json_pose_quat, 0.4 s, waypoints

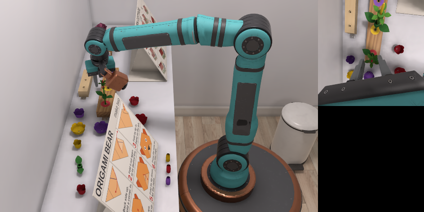R 641 -84 153, 7 -16 -98, -91 -42 0, 38. Base. Camera 297 1019 1048, 7 -74 -67, -100 -10 0
{"arm": {"position": [0.641, -0.084, 0.153], "rotation": [0.049, 0.839, -0.537, 0.076], "gripper": 0.038}, "base": [0.000, 0.000, 0.000]}

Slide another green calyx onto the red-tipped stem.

{"arm": {"position": [0.641, -0.083, 0.138], "gripper": 0.037}}
